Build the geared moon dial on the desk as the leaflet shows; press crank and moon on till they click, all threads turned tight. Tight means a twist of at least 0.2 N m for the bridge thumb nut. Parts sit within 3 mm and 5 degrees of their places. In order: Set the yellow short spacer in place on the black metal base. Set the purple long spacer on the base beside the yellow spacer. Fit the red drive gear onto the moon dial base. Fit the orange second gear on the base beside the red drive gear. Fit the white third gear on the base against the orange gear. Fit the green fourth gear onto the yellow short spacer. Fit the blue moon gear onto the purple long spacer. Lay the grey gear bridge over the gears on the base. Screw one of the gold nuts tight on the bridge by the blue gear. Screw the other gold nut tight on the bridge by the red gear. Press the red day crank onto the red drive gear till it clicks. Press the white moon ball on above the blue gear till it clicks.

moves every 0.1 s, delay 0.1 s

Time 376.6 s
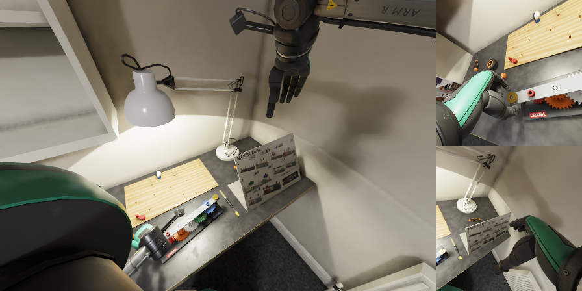C537 R538540345501600499547501588096t515488623i521606624m504606625r487607622l472604602e583506261 L438657306500600500583500445023t515480624i515427626m507457574r490460566l478461560e414590222

Lt500496500i500507500
Lt500496500i500507500
Lt500496500i501507500
Lt499500500i501504499
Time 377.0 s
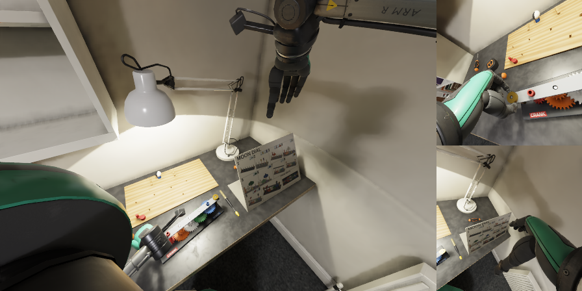C537 R538540345501600499547501588096t515488623i521606624m504606625r487607622l472604602e583506261 L438657306499600500583500445015t515475624i515433626m507457574r490460566l478461560e414590222

Lt501487497i503515495m500500499r500500499l501499499
Lt502474491i504527489m500500497r500500497l501500497
Lt504466486i506535483l501500497
Lm500500497r500500497l501500497
Lt504467486m500500497r500500497l501499497
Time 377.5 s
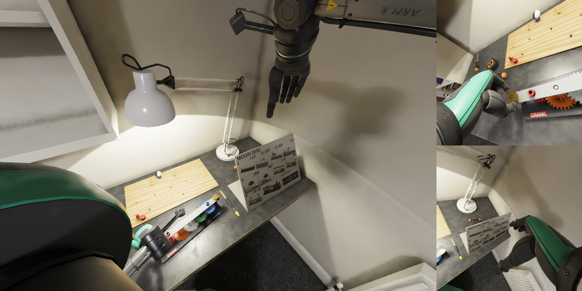C537 R538540345501600499547501588096t515488623i521606624m504606625r487607622l472604602e583506261 L438657306499600499584500445010t515472624i515437625m507457571r490460563l479461557e414590222

Lm500500497r500500497
Li507535483m500500497r500500497l500500498
Lm500500497r500499497l500500498
hold
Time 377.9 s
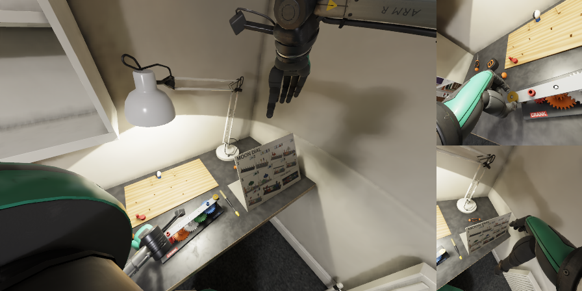C537 R538540345501600499547501588096t515488623i521606624m504606625r487607622l472604602e583506261 L438657306499600500584500445010t515471624i515437625m507457568r490460560l479460554e414590222

Lm500500497r500499498l500499498
L501499501500501500500
L500499501500508500500
L500499501500515499500m500499498r499499499l500499499
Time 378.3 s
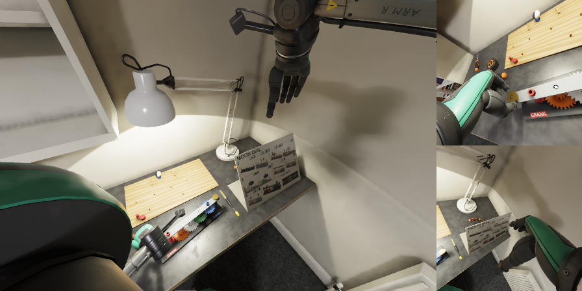C537 R538540345501600499547501588096t515488623i521606624m504606625r487607622l472604602e583506261 L438657306499600499583500444010t515471624i515437625m507456564r490459557l479459552e414590222

L500499501501518499500
L501499501501518499500e477481503
L501499502500517500500t500467486r500498499
L502499502500515500500
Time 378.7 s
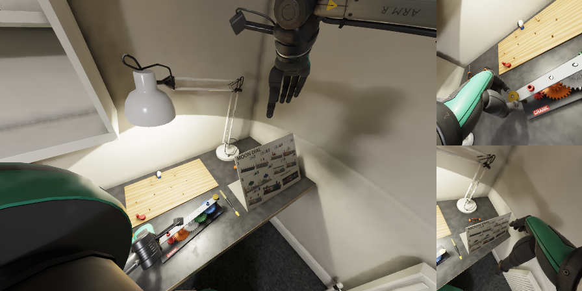C537 R538540345501600499547501588096t515488623i521606624m504606625r487607622l472604602e583506261 L438657306499600500567500426010t520471624i515437625m507455562r490458556l478459551e406584222

L502499502500513500500
L501499501500511499500
L500499501500510499500t497468486
L501499500500509499500
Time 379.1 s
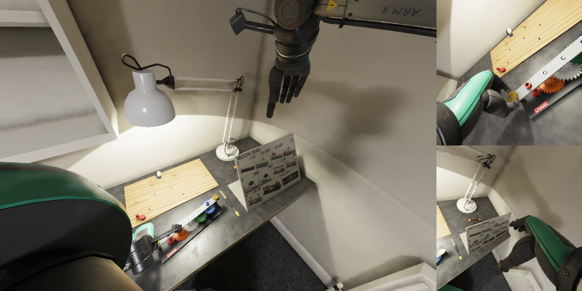C537 R538540345501600499547501588096t515488623i521606624m504606625r487607622l472604602e583506261 L438657306499600499553500415010t521471624i515437625m507455562r490457556l478459551e400579224

L501499500500506500500
L501499500500503500500t494468486
hold
hold
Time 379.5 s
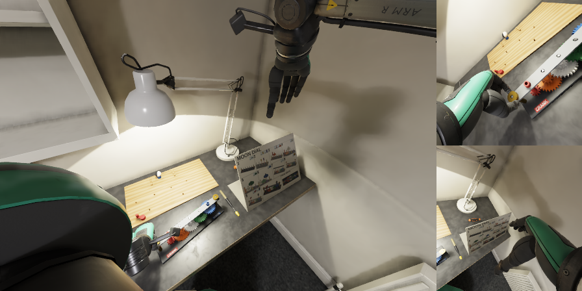C537 R538540345501600499547501588096t515488623i521606624m504606625r487607622l472604602e583506261 L438657306499600499548500412010t522471624i515437626m507456562r490457556l478459551e398576224

Lt496483495i504519494
Lt501500500i500501500
Lt500501500i500499500
Lt500501500i500499500
Lt499502500i500499500
Lt499502500i500499500
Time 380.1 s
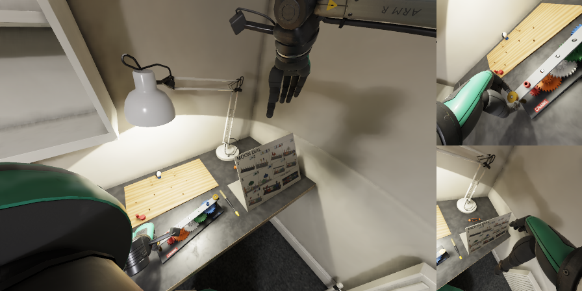C537 R538540345501600499547501588096t515488623i521606624m504606625r487607622l472604602e583506261 L439657306500600500547500412014t522473624i515434626m507456562r490457556l478459551e398576224

Lt497508500i500492499m500501504r500502503l500500502
Lt495506500i500491499m500502507r500501503l500501503
Lt495504500i500494499m500502507r500502506l501502506
Li500499500m499500506r500500504
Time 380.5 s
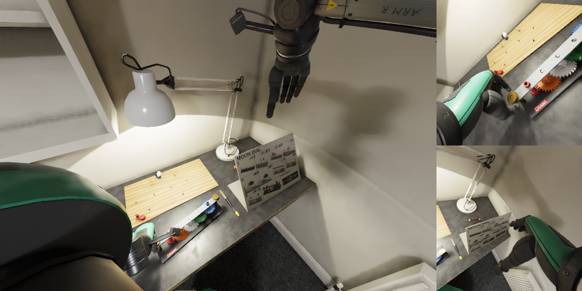C537 R538540345501600499547501588096t515488623i521606624m504606625r487607622l472604602e583506261 L439657306500600499547500412023t518480624i515426625m507457568r490458559l478459553e398576224

Lt498500500m499499505r500500502l500500503
Lr500500502l500500502
Lt499500500r500500502
hold
Lr500500502l500500501
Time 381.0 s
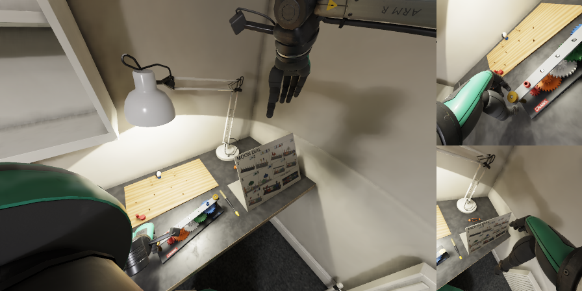C537 R538540345501600499547501588096t515488623i521606624m504606625r487607622l472604602e583506261 L438657306500600499547500412024t516480624i515426625m506457573r490459563l478460558e398576224

L500496500
L500488500r500501501e495494501
L500481502r500501501e494492501
L500478504500499500500e496494501
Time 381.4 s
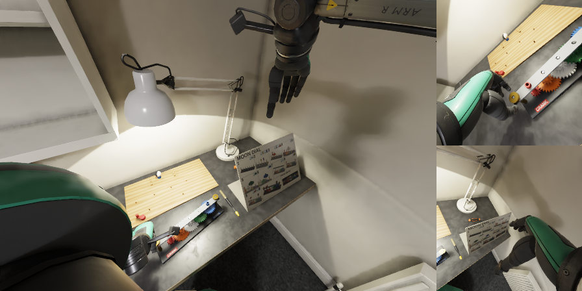C537 R538540345501600499547501588096t515488623i521606624m504606625r487607622l472604602e583506261 L438654306500600499547500412024t515480624i515426625m506457574r490459565l478461559e397575224

L503482511500496500500e501506505
L506488522500493500500e507522515
L507494529500493500500e510529522
L503498530e506522523
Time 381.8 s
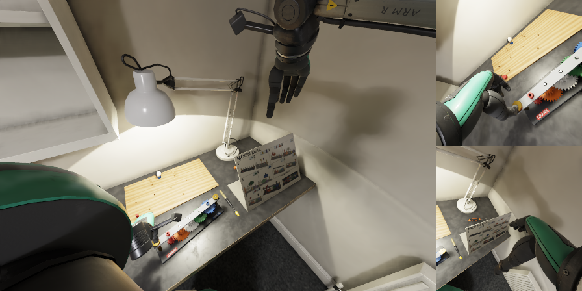C537 R538540345501600499547501588096t515488623i521606624m504606625r487607622l472604602e583506261 L440648311500600500552500414024t515480624i515426625m506457574r490460566l478461559e397577227

L495500522500501500500
L487500510500504500500
L486500494500505500500
L493500480501505500500
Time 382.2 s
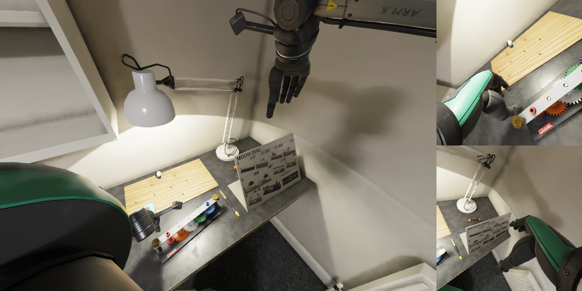C537 R538540345501600499547501588096t515488623i521606624m504606625r487607622l472604602e583506260 L437648319500600499552499414024t515480624i515426625m506457574r490460566l478461559e397581233

L501499472501504500500m500500501
L505499470
L506499476500501500500e501488486
L504500486
